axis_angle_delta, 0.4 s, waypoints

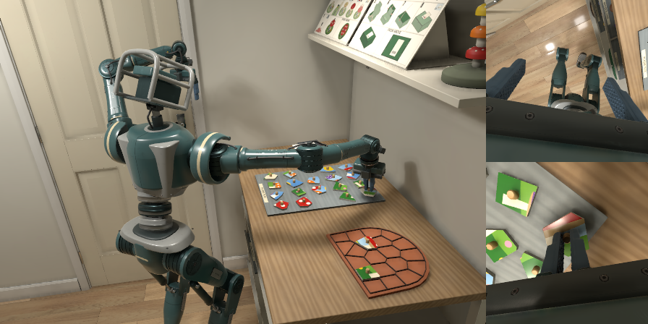R 472 -653 53, 19 -3 -98, -10 -100 1, 11. L 386 158 388, 0 0 -100, 0 -100 0, 110. Base. Camera -866 -915 834, 76 48 -44, 51 -86 -7

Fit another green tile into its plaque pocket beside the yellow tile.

right position: -14.4 -4.3 3.3; rotation: -0.02 -0.02 -1.00 19.1; gripper: 0.0
left position: -0.1 0.0 0.0
base: 0.0 0.0 0.0
